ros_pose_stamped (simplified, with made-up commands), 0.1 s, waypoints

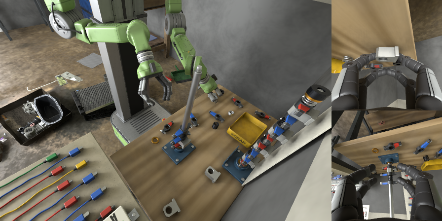R 380 -164 866, 65 -16 -74, 24 97 0, 48, tips 18 -32 147, 18 32 147, -18 32 146, -18 -31 146. L 461 177 750, 35 57 -74, -85 52 0, 39, tips 19 27 146, 18 -28 146, -18 -5 138, -18 5 138. Base. Camera 694 -448 1285, -46 48 -75, 68 73 5
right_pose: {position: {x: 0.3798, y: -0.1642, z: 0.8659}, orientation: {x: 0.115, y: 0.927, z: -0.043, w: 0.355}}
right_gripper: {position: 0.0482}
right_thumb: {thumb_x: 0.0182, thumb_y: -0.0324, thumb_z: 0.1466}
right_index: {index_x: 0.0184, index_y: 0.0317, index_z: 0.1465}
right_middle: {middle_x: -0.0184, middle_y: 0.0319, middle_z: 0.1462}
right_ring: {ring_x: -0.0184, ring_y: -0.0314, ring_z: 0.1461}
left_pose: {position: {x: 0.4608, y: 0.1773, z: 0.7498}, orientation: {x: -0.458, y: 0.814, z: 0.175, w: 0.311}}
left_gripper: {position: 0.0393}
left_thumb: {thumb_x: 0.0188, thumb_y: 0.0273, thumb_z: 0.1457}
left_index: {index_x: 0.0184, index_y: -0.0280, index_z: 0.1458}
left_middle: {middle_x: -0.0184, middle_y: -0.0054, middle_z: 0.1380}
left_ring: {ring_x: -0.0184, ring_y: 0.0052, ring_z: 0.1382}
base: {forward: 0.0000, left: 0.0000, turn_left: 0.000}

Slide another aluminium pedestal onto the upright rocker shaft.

right_pose: {position: {x: 0.3802, y: -0.1641, z: 0.8661}, orientation: {x: 0.115, y: 0.927, z: -0.043, w: 0.355}}
right_gripper: {position: 0.0488}
right_thumb: {thumb_x: 0.0182, thumb_y: -0.0332, thumb_z: 0.1466}
right_index: {index_x: 0.0184, index_y: 0.0321, index_z: 0.1465}
right_middle: {middle_x: -0.0184, middle_y: 0.0321, middle_z: 0.1462}
right_ring: {ring_x: -0.0184, ring_y: -0.0312, ring_z: 0.1460}
left_pose: {position: {x: 0.4616, y: 0.1759, z: 0.7584}, orientation: {x: -0.456, y: 0.815, z: 0.176, w: 0.312}}
left_gripper: {position: 0.0244}
left_thumb: {thumb_x: 0.0188, thumb_y: 0.0113, thumb_z: 0.1417}
left_index: {index_x: 0.0184, index_y: -0.0050, index_z: 0.1398}
left_middle: {middle_x: -0.0184, middle_y: -0.0084, middle_z: 0.1410}
left_ring: {ring_x: -0.0184, ring_y: 0.0082, ring_z: 0.1412}
base: {forward: 0.0000, left: -0.0003, turn_left: 0.001}
